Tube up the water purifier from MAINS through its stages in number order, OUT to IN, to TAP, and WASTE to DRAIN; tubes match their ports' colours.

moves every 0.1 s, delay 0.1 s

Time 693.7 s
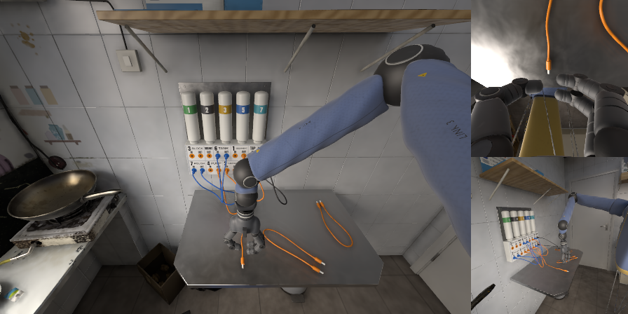C531 R505672353499600490600500493020t500477659i515521660m485521660e589515352 E507531

R498536517e500543513
R498536514501498500500e506547511
R500530508
R499523503
R498515500
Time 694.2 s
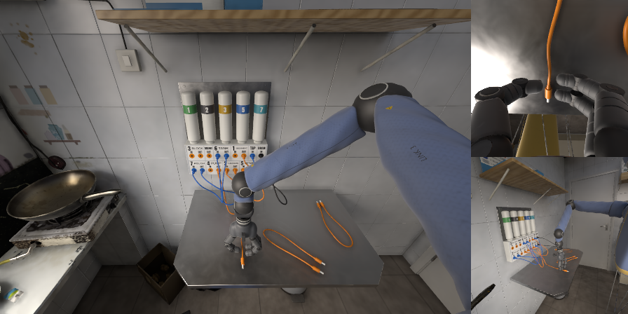C531 R505692361500600490600500497020t500477659i515521660m485521660e587535358 E507531

R498511499
R499506499501500500500
hold
hold
R500500503i500501502
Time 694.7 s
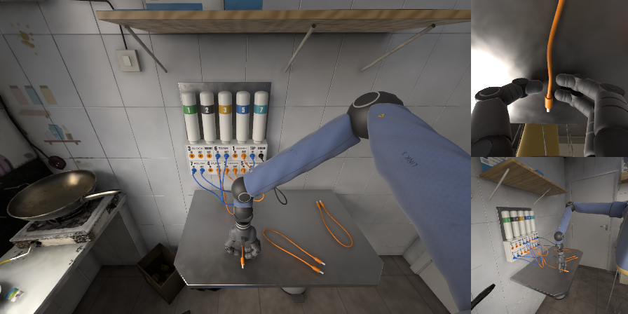C531 R505696362500600492600500497020t500478658i515520659m485521660e586537359 E507531

R500498506
R500497505i500502503
hold
Ri500502502
R499499499
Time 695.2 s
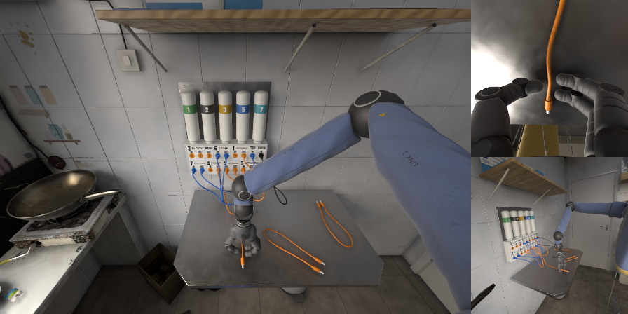C531 R505695363500600491600500497020t500478659i515520661m485521660e586537358 E507531

R499500499
R499501499
R499502499t500505500i500496500m500496500
R499502499i500495500m500495500
Rt500505500i500495500m500495500
Rt500504500i500496501m500495500
Rt500503500i500496501m500495500
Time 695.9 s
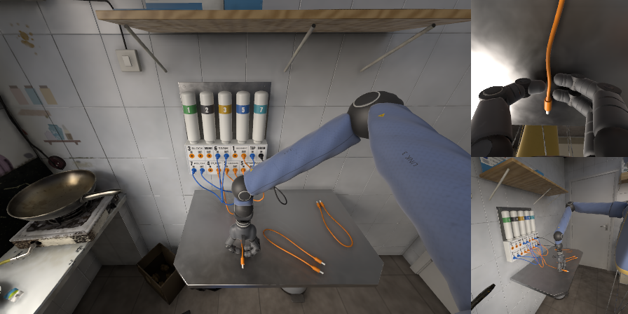C531 R505696363500600492600500497011t500483659i515516659m485516660e586537359 E507531

Rt500503500i500496501m500495500
Rt500503500i500496501m500495500
Rt500504500i500496501m500495500
Rt500504500i500496501m500494500
Rt500500499i500495500m500494499
